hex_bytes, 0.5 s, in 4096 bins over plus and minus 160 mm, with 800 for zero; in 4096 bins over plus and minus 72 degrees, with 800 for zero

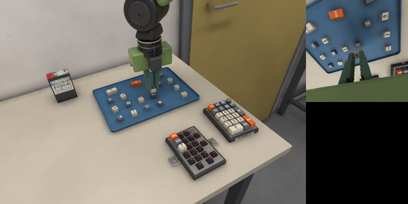R -22 404 538, 0 100 0, 94 0 35, 14. Base. Camera 452, -3 65 76, 100 5 0

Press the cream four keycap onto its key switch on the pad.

29E7DA7FD8008027B0FF0800800800
